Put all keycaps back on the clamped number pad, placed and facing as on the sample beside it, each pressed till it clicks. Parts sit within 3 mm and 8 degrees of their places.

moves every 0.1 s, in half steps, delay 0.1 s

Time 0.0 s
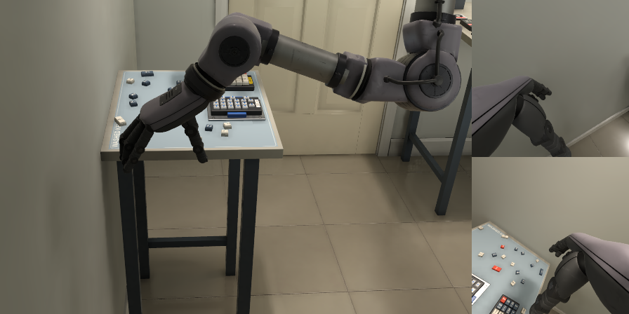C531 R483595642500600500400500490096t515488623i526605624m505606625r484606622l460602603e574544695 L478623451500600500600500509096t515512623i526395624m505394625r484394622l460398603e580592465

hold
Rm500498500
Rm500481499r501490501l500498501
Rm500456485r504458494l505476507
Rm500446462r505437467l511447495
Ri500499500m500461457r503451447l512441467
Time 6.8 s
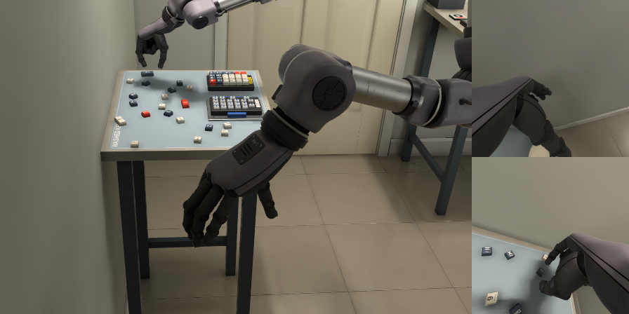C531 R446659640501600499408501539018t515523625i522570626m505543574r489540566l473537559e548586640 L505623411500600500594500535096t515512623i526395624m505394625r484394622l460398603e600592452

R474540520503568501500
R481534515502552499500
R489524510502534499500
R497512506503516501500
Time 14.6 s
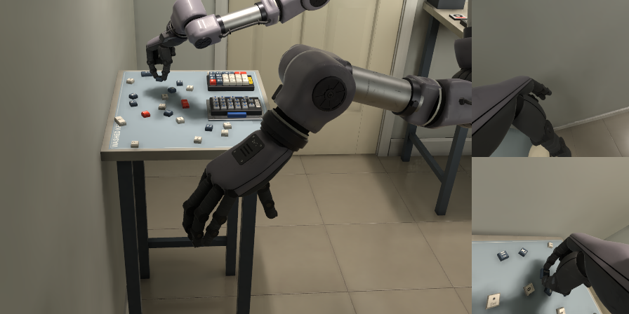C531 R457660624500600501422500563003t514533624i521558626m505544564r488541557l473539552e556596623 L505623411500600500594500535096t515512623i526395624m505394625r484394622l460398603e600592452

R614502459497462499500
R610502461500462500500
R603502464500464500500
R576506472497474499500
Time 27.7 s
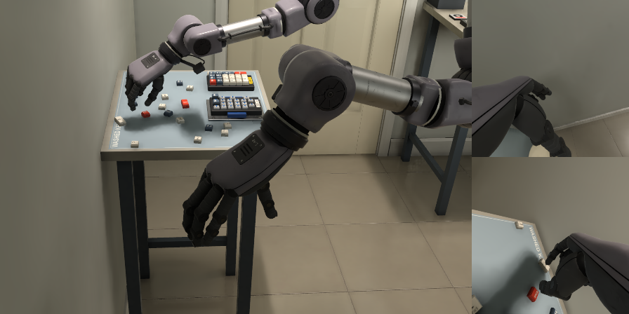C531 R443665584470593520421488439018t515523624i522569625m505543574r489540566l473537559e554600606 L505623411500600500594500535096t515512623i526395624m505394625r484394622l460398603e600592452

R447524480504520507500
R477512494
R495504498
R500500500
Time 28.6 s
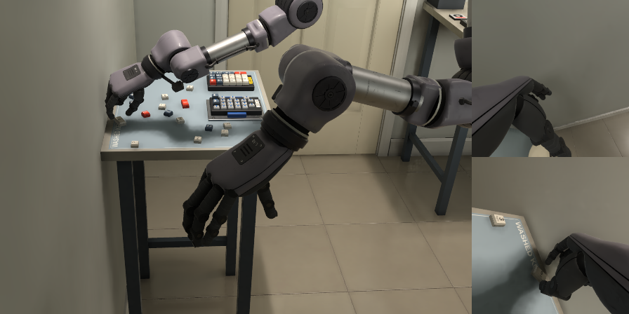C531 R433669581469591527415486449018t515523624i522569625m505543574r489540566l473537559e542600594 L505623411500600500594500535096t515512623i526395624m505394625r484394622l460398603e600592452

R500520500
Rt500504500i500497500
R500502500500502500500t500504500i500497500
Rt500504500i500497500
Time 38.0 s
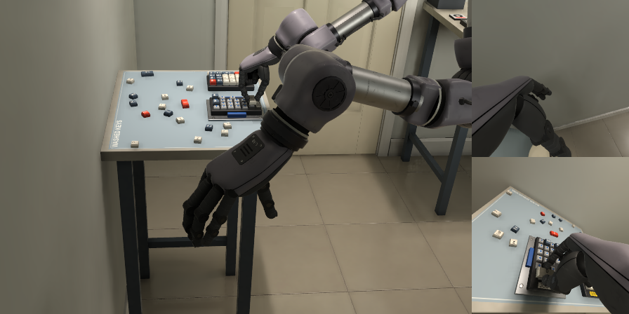C531 R518663602500600500403500526003t514534624i521559626m505545563r488543556l472540551e612578610 L505623411500600500594500535096t515512623i526395624m505394625r484394622l460398603e600592452

R500510500i500501500
R499508498500502500500
Rt500500499i500501500
Rt500499500i500501500
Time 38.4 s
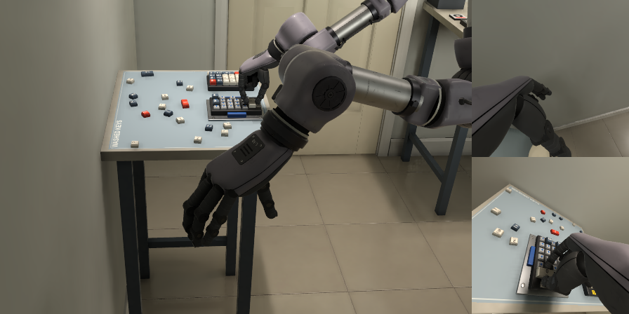C531 R518666601500600500404500527006t514532624i522561626m505545563r488543556l472540551e611579610 L505623411500600500594500535096t515512623i526395624m505394625r484394622l460398603e600592452

Rt500495500i500505500m500500501
R501498502t501492500i501508499m500499505r500498505l500499504
R496488502502500504500t501493500i501508500m500499506r500499505
R491478505501500511500m500500506r500499505l500499505
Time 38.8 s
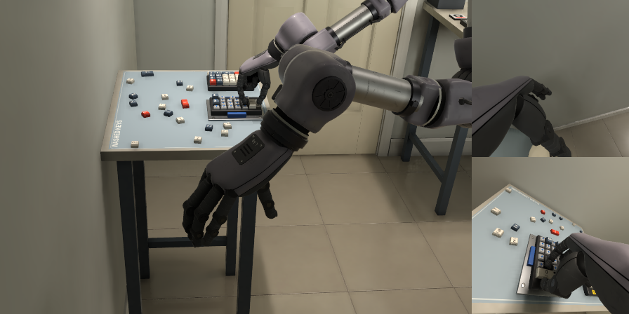C531 R518665602500600500404500527015t515526624i522567625m505545566r488542558l473539553e611579610 L505623411500600500594500535096t515512623i526395624m505394625r484394622l460398603e600592452

R480480510498500517500i500502500m500500506r500499505l500499505
R472490515492498520500m500499505r500499505
R479502511491498514500r500499504
R493510504l500500501
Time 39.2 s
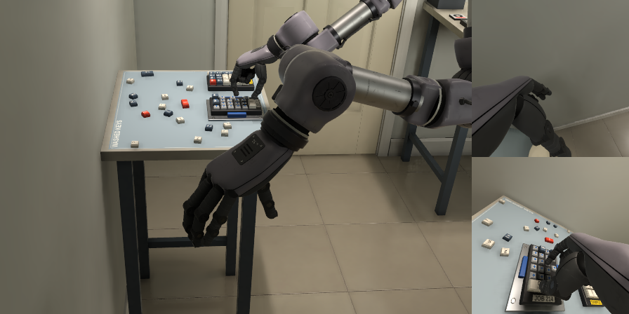C531 R513662604488599497404489527018t515523624i523570626m505544573r489541565l473538559e610577616 L505623411500600500594500535096t515512623i526395624m505394625r484394622l460398603e600592452

R501514497
R504514498
R504516500
R504520498
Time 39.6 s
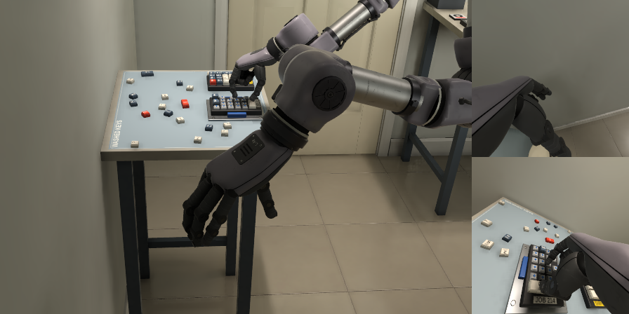C531 R513664604487599496404489527017t515525624i523570626m505543574r489540566l473538559e609578618 L505623411500600500594500535096t515512623i526395624m505394625r484394622l460398603e600592452

Rt500498501
Rt500497501
Rt499495502
hold
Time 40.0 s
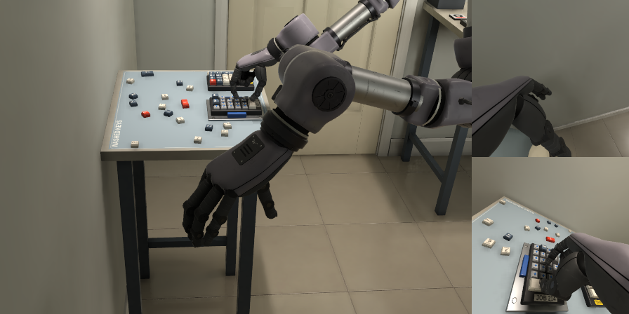C531 R513664604488599495404489526016t515526623i523570626m505543574r489540566l473538559e609578618 L505623411500600500594500535096t515512623i526395624m505394625r484394622l460398603e600592452

R499514498t499494502
R497502499
R493490499504500500500t500493502
R486482491507492492500t500493502
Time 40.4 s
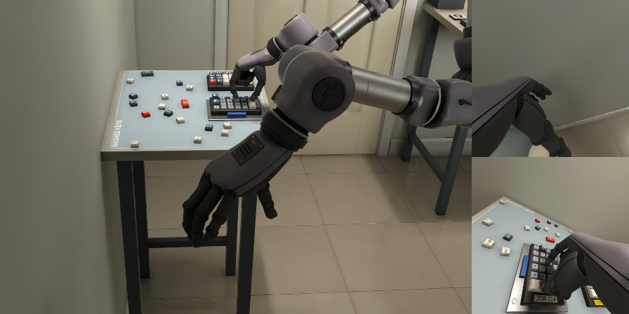C531 R513664604488599496404490527018t515524624i523570626m505543574r489540566l473538559e609578618 L505623411500600500594500535096t515512623i526395624m505394625r484394622l460398603e600592452

R479480482509482482500t500499500
R473486465508470480500t500503499
R462492439505446488500
R451498419503428496500
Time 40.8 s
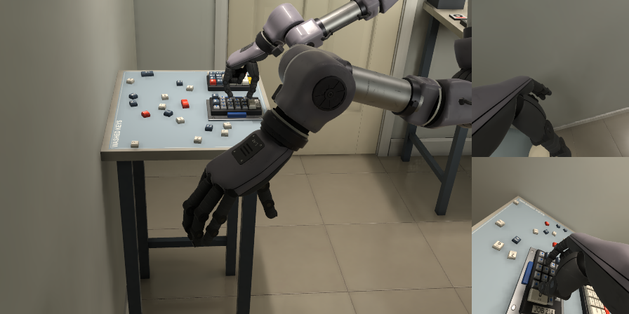C531 R508660598500600500400500508020t515522625i523570626m505543574r489540566l473538559e607581612 L505623411500600500594500535096t515512623i526395624m505394625r484394622l460398603e600592452

R445498416500422500500
R441502413500418500500
R443508417500420500500
R443518417499420498500
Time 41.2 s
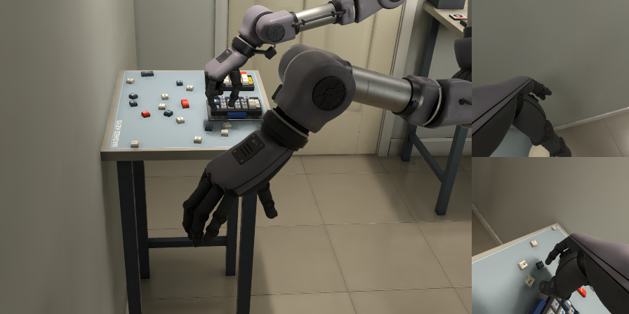C531 R496661579500600501412500452019t515523624i523570626m505543574r489540566l473538559e595590607 L505623411500600500594500535096t515512623i526395624m505394625r484394622l460398603e600592452

R445528420499422498500
R449534427498430501500
R463530447498448501500
R479522468499468498500
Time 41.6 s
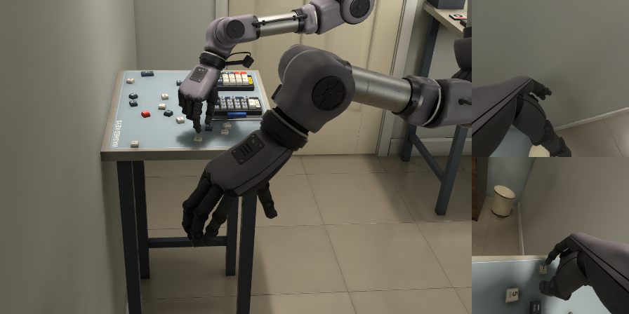C531 R485667563499600500449500414019t515523624i523570626m505543574r489540566l473538559e574598602 L505623411500600500594500535096t515512623i526395624m505394625r484394622l460398603e600592452

R492512488499486498500
R499504498500496500500
hold
hold
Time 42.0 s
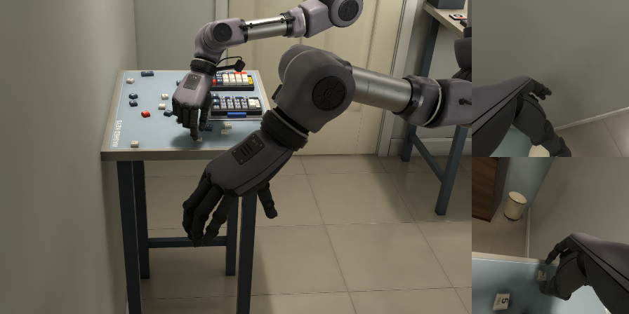C531 R484669560500600500459500409019t515523624i523570626m505543574r489540566l473538559e567600599 L505623411500600500594500535096t515512623i526395624m505394625r484394622l460398603e600592452

hold
hold
R501514502t500501500i500499500
R501526502t500504500i500496500
R500520500t500505500i499495500
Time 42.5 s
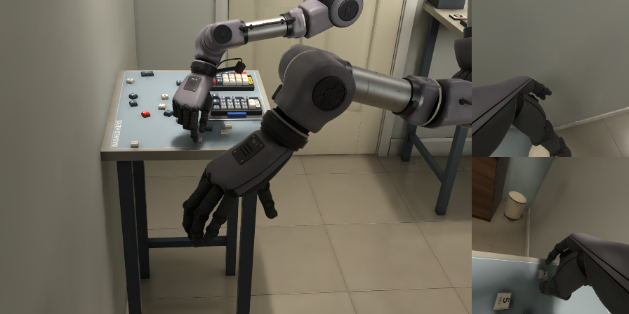C531 R484671560500600500458500409018t515523625i522570626m505543574r489540566l473538559e567600599 L505623411500600500594500535096t515512623i526395624m505394625r484394622l460398603e600592452

R499508498500502500500t500505500i499495500
R500504500t500505500i499495500
Rt500505500i499495500
Rt500504500i499495500
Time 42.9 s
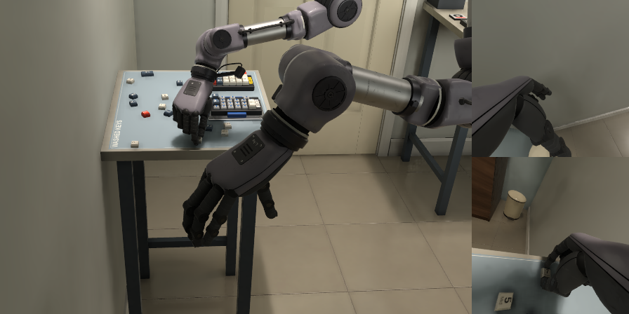C531 R484673560500600500457500409008t515530625i522563626m505543574r489540566l473538559e566600599 L505623411500600500594500535096t515512623i526395624m505394625r484394622l460398603e600592452

Rt500505500i499495500
Rt500502499i500497499
R500500500t501507498i500493497m500500499r500500498l500500499
Rt501511496i499490495m500500497r500500497l500500497
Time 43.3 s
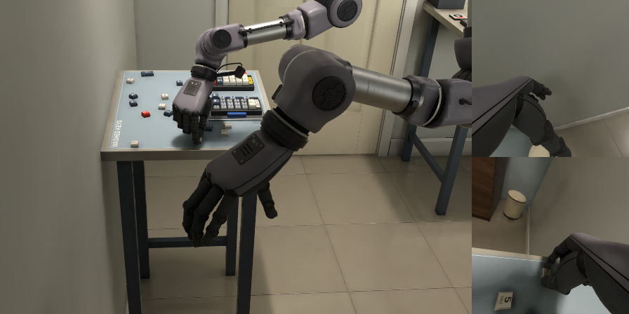C531 R484673560500600500458500409005t515532625i522560626m505543574r489540566l473538559e566600599 L505623411500600500594500535096t515512623i526395624m505394625r484394622l460398603e600592452

R500498500i499490496r500500497
R500492500t502511497i499490497m500500497r500500497l500500498
R501486502500502500500m500500497r500500497l500500498
R506472512500514500500m500500497r500500497l500500498
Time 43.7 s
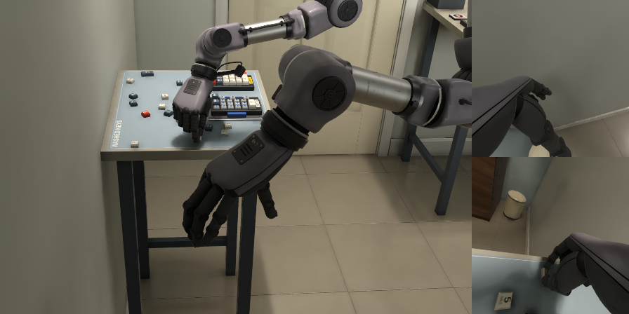C531 R484672560500600500457500410003t514533624i522559625m505543570r489540562l473538556e566600599 L505623411500600500594500535096t515512623i526395624m505394625r484394622l460398603e600592452

R515460528500530500500m500500497r500500497l500500498
R528452551500552500500
R537454567500570500500t503510497m500500497r500501497l500501498
R540472574500576500500
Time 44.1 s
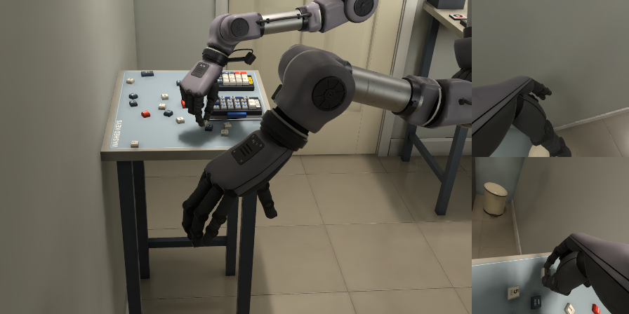C531 R488663568500600500433500426003t514533624i522559625m505544567r489540558l473538554e576598603 L505623411500600500594500535096t515512623i526395624m505394625r484394622l460398603e600592452

R540490574500578500500
R538498573500578500500m500501498r500501499l500501498
R540502572501580502500
R540508572503576501500
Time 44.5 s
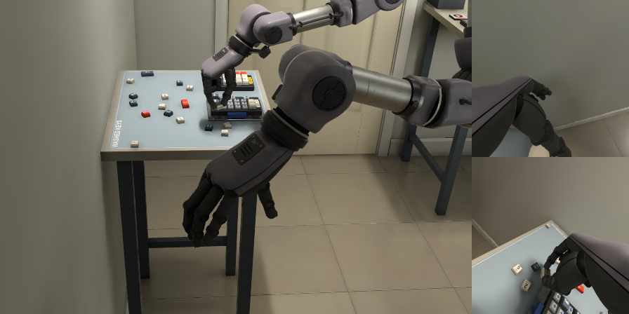C531 R496660584501600499403500475003t515533624i522559625m505544564r488542556l472539552e594591606 L505623411500600500594500535096t515512623i526395624m505394625r484394622l460398603e600592452

R536512565503570501500
R526516550503554501500
R517518532500534500500
R508514516500518500500
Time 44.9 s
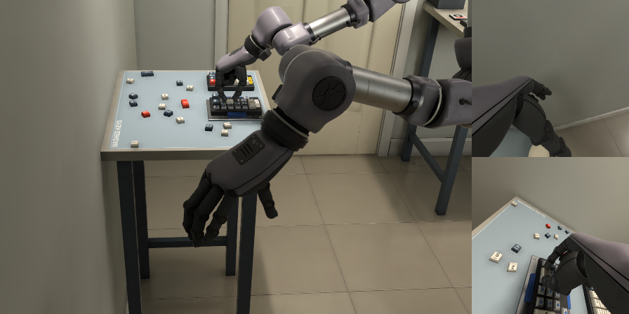C531 R503662597500600499402500520003t515533624i522559625m505545563r488542556l472539551e602586607 L505623411500600500594500535096t515512623i526395624m505394625r484394622l460398603e600592452

hold
hold
hold
hold
R500504500502500499500t502508498i500492497r500501500l500501500
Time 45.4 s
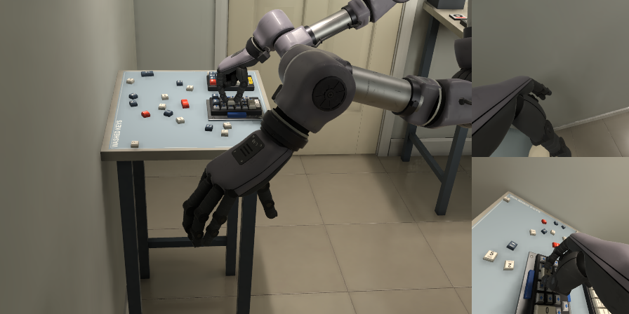C531 R504664598500600499403500525003t515533624i522559625m505545563r488542556l472539551e602586608 L505623411500600500594500535096t515512623i526395624m505394625r484394622l460398603e600592452

R502510499t501503499i500497499
R502510499t500499500i500501500r500499500l500499500
R500508500r500499500l500499500
Rt500499500i500501500
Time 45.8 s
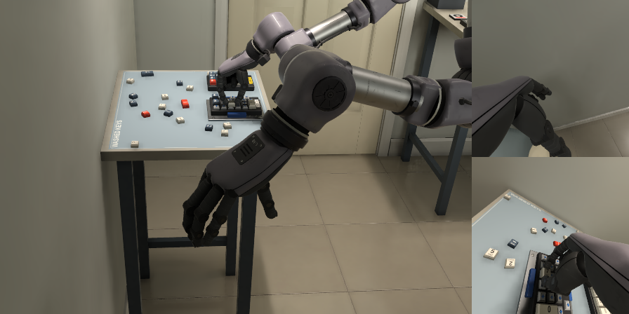C531 R504665598500600500403500525006t514532624i522561626m505545563r488542556l472539551e601586607 L505623411500600500594500535096t515512623i526395624m505394625r484394622l460398603e600592452

hold
Rt500497500i500503500
R500498500501500502500t501494500i501508500m500499503r500499503l500499502
R496488502501500506500t500493500i501511500m500500506r500499505l500499504
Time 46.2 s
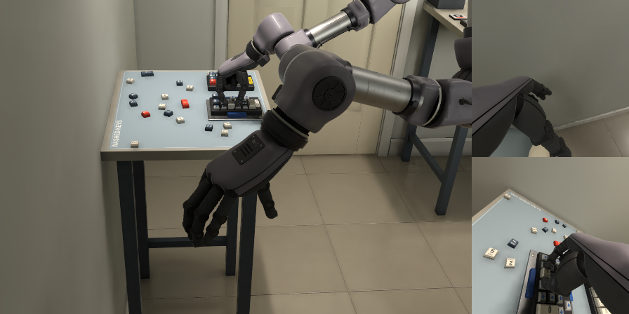C531 R504666598500600500403500525009t514530624i522562625m505544563r488542556l472539551e601587607 L505623411500600500594500535096t515512623i526395624m505394625r484394622l460398603e600592452

R490478503500500509500t500495500i500507500m500500506r500498506l500498505
R479480511497500515500i500502500m500500506r500499506l500499505
R472492515492500520500i500499500m500499505r500500505l500500504
R480504510494500514500l500500503
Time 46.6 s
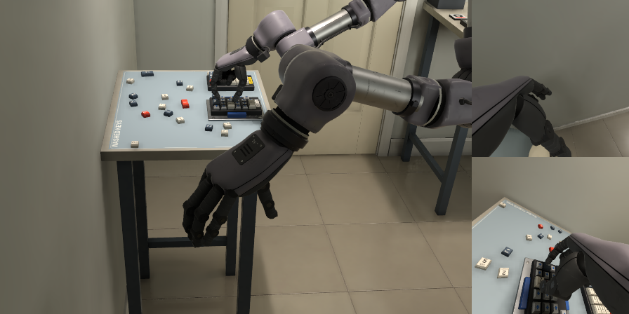C531 R500662599491600499404492525018t515524624i523571626m505544571r489540564l473537557e602586610 L505623411500600500594500535096t515512623i526395624m505394625r484394622l460398603e600592452

R495510503m500500502
R501512497
R504514498
R504516500
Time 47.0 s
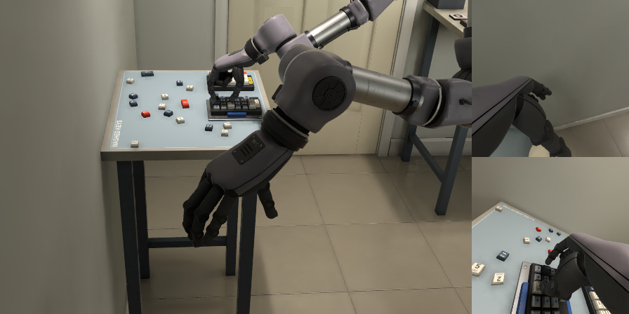C531 R498663600487599497404488526018t514524624i523570626m505543574r489540566l473537559e600586613 L505623411500600500594500535096t515512623i526395624m505394625r484394622l460398603e600592452

R504518500
R504518500500500500500t501499501
Rt501498501
Rt501497502
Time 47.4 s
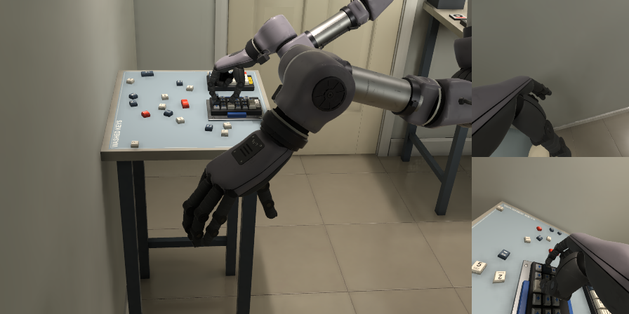C531 R499664600487599496404489525016t515526623i523570626m505544574r489540566l473537559e600586613 L505623411500600500594500535096t515512623i526395624m505394625r484394622l460398603e600592452

Rt500496502
R500514500t500495502
R498504501
R491490500503504501500t501494501
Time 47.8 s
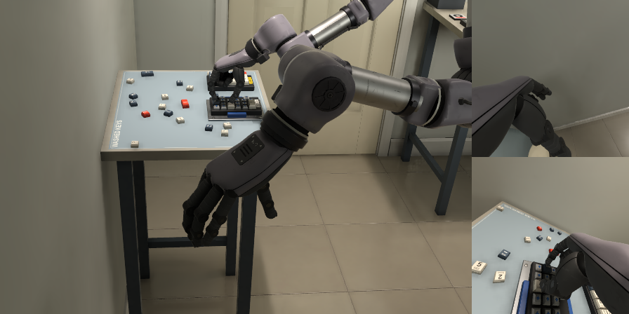C531 R499664600488599496404489525016t515526624i523570626m505544574r489540566l473537559e600586613 L505623411500600500594500535096t515512623i526395624m505394625r484394622l460398603e600592452

R470480498507516487500
R444478493507532474500t500499500
R412486483502552478500t499502500
R389496481500570491500
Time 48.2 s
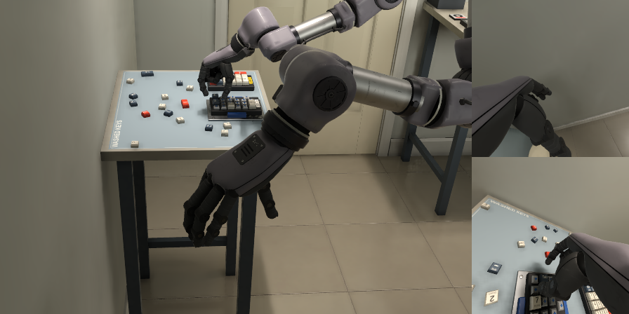C531 R491661599498600500409499541021t516521625i523570626m505544574r489540566l473537559e594591608 L505623411500600500594500535096t515512623i526395624m505394625r484394622l460398603e600592452

R377506480501578497500
R373514480502580499500
R377524480502578499500
R385530483502572499500t500501499
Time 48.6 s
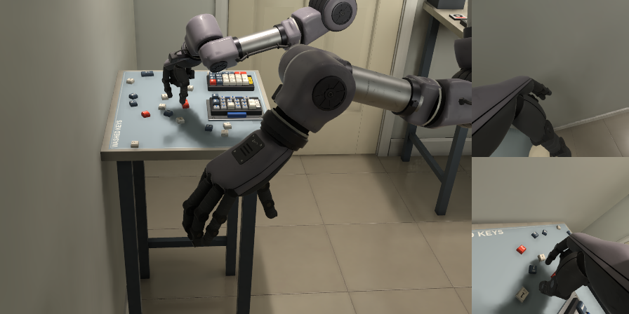C531 R465663595500600499446501584019t515522625i523570626m505544574r489540566l473537559e562601593 L505623411500600500594500535096t515512623i526395624m505394625r484394622l460398603e600592452

R415528488502554499500
R447522494501536502500
R477514499500518500500
R496506500
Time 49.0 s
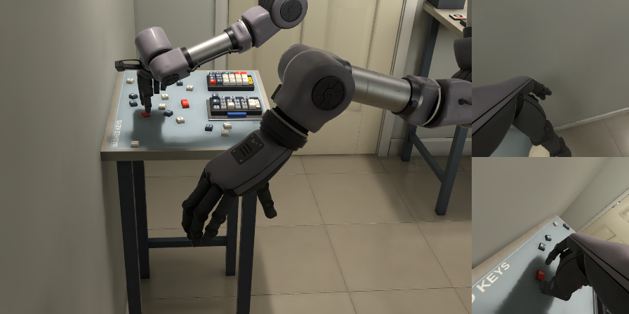C531 R448669593500600500480500598018t515524624i523570626m505544574r489540566l473537559e532597583 L505623411500600500594500535096t515512623i526395624m505394625r484394622l460398603e600592452

hold
hold
hold
R500512500501498502500i500499500
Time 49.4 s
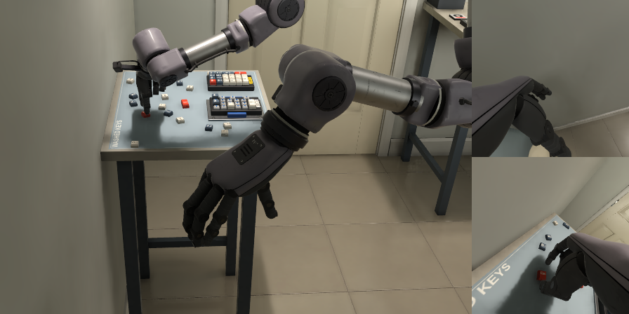C531 R448669593501600500480500598018t515523624i523570626m505544574r489540566l473537559e530596583 L505623411500600500594500535096t515512623i526395624m505394625r484394622l460398603e600592452

R499524498t500504500i499495500
R501520497
Ri499495500
R500502500t500503500i499495500
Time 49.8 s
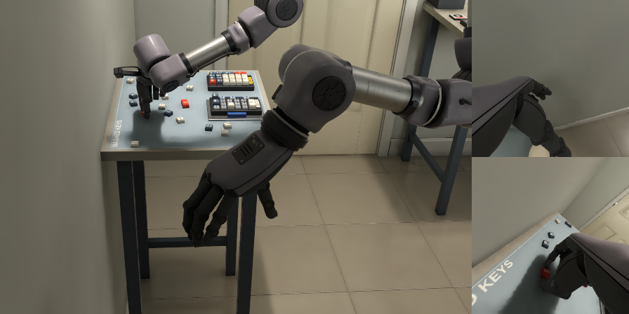C531 R448672593500600500480500598013t515527624i522565626m505544574r489540566l473537559e529596582 L505623411500600500594500535096t515512623i526395624m505394625r484394622l460398603e600592452

Rt500503500i499495500
Rt500503500i499495500
Rt500504500i499495500
Ri499495500
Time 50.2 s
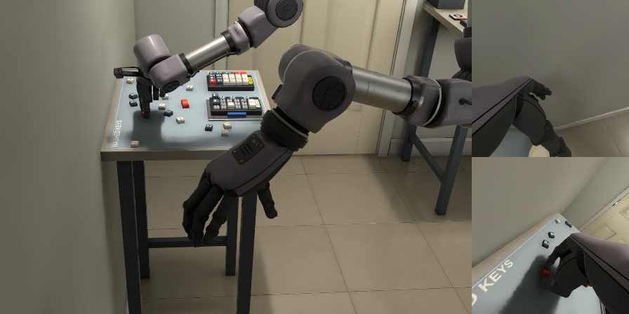C531 R448673593500600500479500598007t515530624i522559626m505544574r489540566l473537559e529596582 L505623411500600500594500535096t515512623i526395624m505394625r484394622l460398603e600592452

Rt500501500i500498499
Rt501505498i500494497m500500499r500500499l500500499
Rt501509497i499490496m500500497r500500497l500500498
R501494502t501511497i499490496l500500497
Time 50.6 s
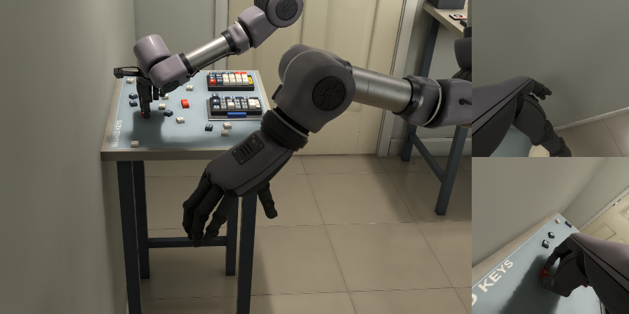C531 R448673593500600500479500598005t515531624i521557625m505544573r489540565l473537559e529596582 L505623411500600500594500535096t515512623i526395624m505394625r484394622l460398603e600592452

R503486501500498500500m500500497r500500497
R522472502500486500500t502510497i499490496m500500497r500500497l500500498
R544460502500470500500m500500497l500500498
R578456507500448500500m500500497r500500497l500500498
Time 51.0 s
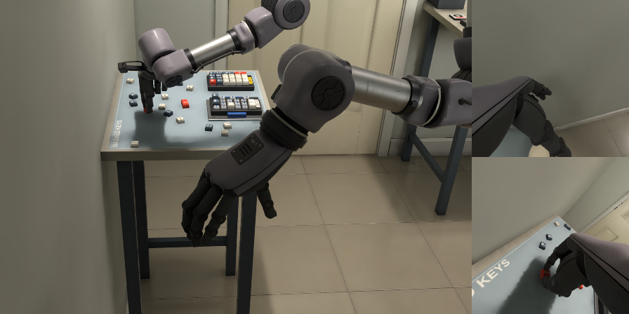C531 R451668593500600500472500596003t514532624i521556625m505544569r489540561l473537556e533597583 L504623411500600500594500535096t515512623i526395624m505394625r484394622l460398603e600592452

R604454509500428500500
R616470512500422500500m500500497r500501497l500501498
R616488512500420500500
R612498512500422500500m500500497r500501498l500501498
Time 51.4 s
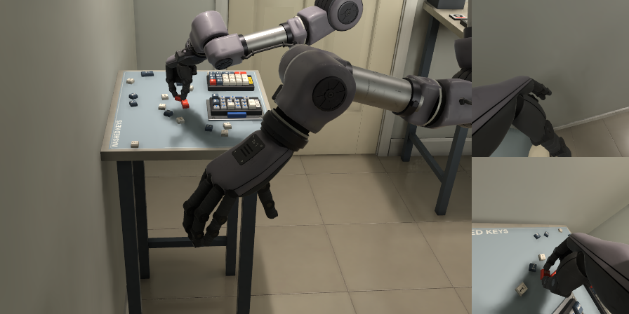C531 R473660595500600500429500570003t514532623i521556625m505544566r488541558l473538553e566600593 L505623411500600500594500535096t515512623i526395624m505394625r484394622l460398603e600592452

R605502511500426500500
R578506507498444501500
R549510504498464501500t503510498m500501499r500501499l500501499
R523514501500482500500
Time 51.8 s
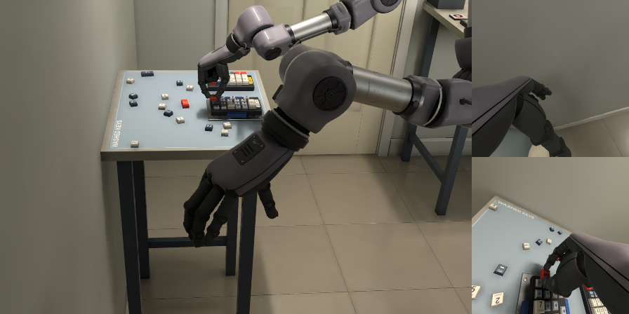C531 R492661597500600500405500530003t514532623i521556625m505544563r488542556l473539552e592592605 L505623411500600500594500535096t515512623i526395624m505394625r484394622l460398603e600592452

R509516500
R500512500
hold
hold
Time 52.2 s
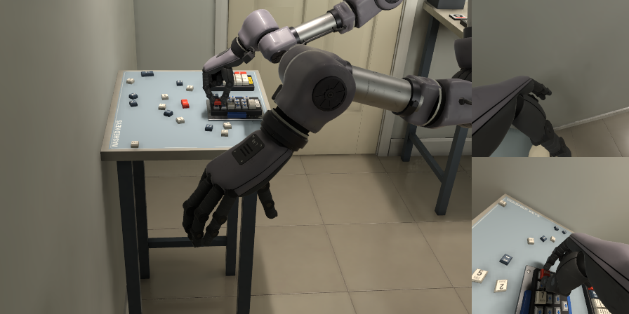C531 R494664597500600500403500525004t515532624i521556625m505545563r488543556l472539551e594591607 L505623411500600500594500535096t515512623i526395624m505394625r484394622l460398603e600592452

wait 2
R497502499498502501500t501505499i500495499
R497506499t499500500i500499500
R498506501t500499500i500500499
R498504501i500500499
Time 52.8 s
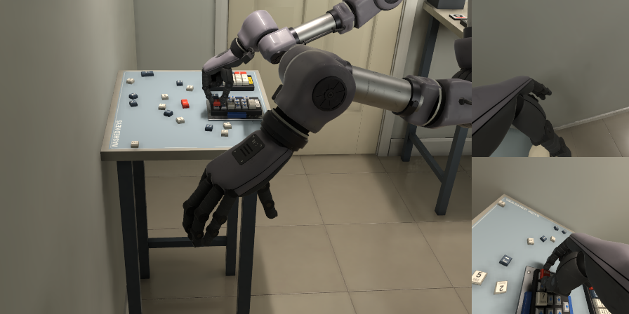C531 R494664597500600500403500526005t514531624i521557626m505545563r488543556l472539551e593591607 L505623411500600500594500535096t515512623i526395624m505394625r484394622l460398603e600592452

Rt501499500i500501500
R500502500i500501500
Rt500495500i500505500m500500501r500500501
R500498500t500492500i501510500m500499505r500498505l500499504
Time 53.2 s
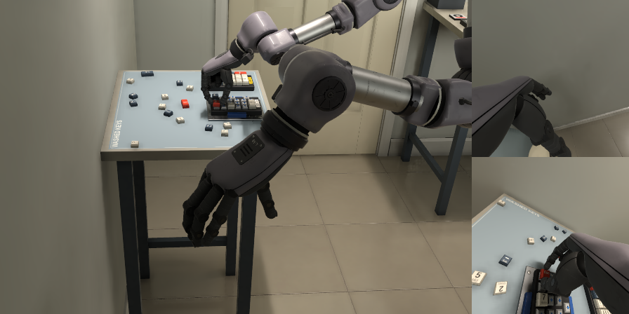C531 R494665597500600500403500526007t515529624i521559625m505545563r488543556l472539551e593591607 L505623411500600500594500535096t515512623i526395624m505394625r484394622l460398603e600592452

R498490501502500504500t500494500m500500506r500499505l501498505
R493484504503500510500t500498500i500506501m500500506r500499505l500498505
R482486509498500517500m500500506r500499505l500499504
R475494513490500521500m500499505r500499505l500500503
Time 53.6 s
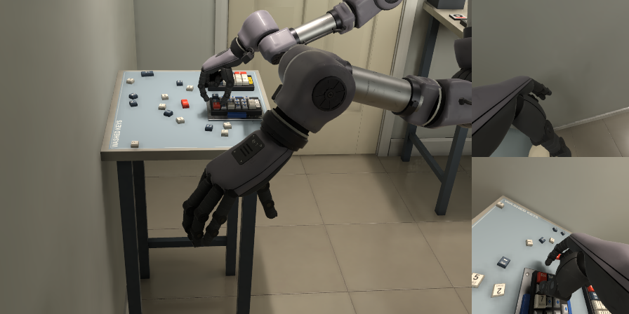C531 R493663597496600501403496526019t515523624i522568625m505544569r488541561l473537556e594591608 L505623411500600500594500535096t515512623i526395624m505394625r484394622l460398603e600592452

R482502509492500515500
R495508503l500500501
R502514499m500500501l500500501
R504514500
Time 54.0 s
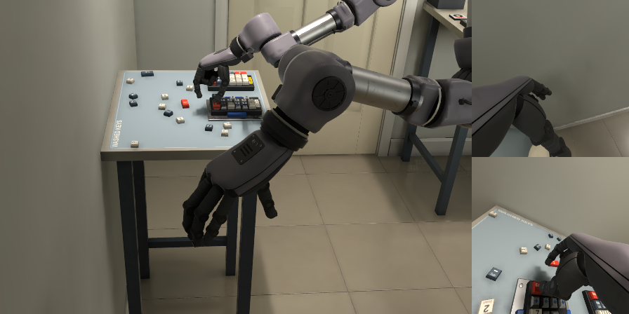C531 R489663599486599496404487526018t515523624i522569626m505543574r489540566l473537559e593590612 L505623411500600500594500535096t515512623i526395624m505394625r484394622l460398603e600592452

R505516502
R506520499
R504518500
hold
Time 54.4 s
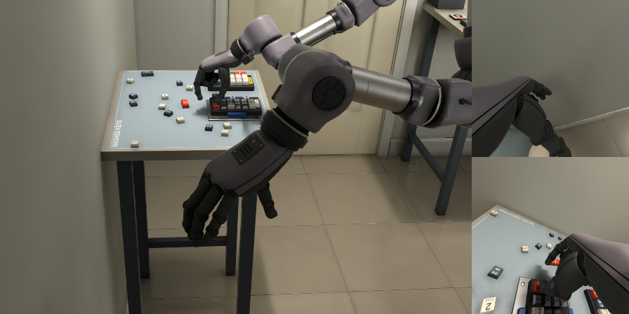C531 R489664599486599496404488526017t515524624i522569626m505543574r489540566l473537559e593590612 L505623411500600500594500535096t515512623i526395624m505394625r484394622l460398603e600592452

hold
R498502501t500497502
R492488502504500498500
R473480505507498487500t500496501
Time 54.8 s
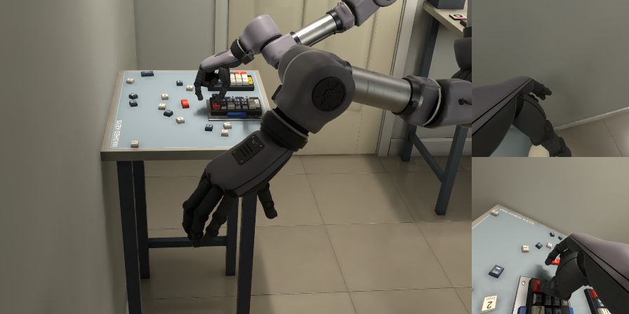C531 R489664599487599495404488526016t515525624i522569626m505543574r489540566l473537559e593590612 L505623411500600500594500535096t515512623i526395624m505394625r484394622l460398603e600592452

R453478509508494476500t500499500
R426484509506486481500t500501499
R410494513503480492500
R401498518501480497500
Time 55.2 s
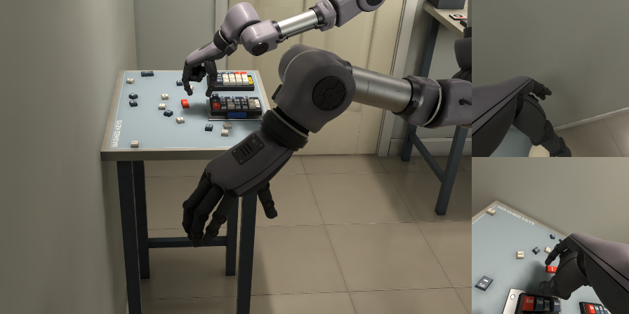C531 R480660601499600499402499521019t515522625i522569626m505543574r489540566l473537559e582594614 L505623411500600500594500535096t515512623i526395624m505394625r484394622l460398603e600592452

R400500520500482500500
R399506518501480502500
R401514518501480502500
R403526517500482500500
